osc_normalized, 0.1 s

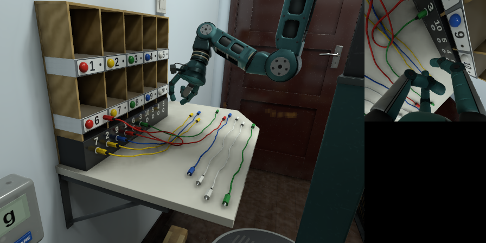R 399 110 118, 44 9 -89, 68 -69 26, 30, tips 0 29 106, 18 10 152, -17 10 152. Base. Camera -150 751 353, 60 -72 -35, -76 -65 4

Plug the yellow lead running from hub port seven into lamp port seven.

[0.010, -0.134, -0.073, -0.123, 0.053, -0.188, 0.59, 0.000, 0.000, 0.000, 0.000, 0.000, 0.000, 0.000, 0.000, 0.000, 0.000, 0.000, 0.000]
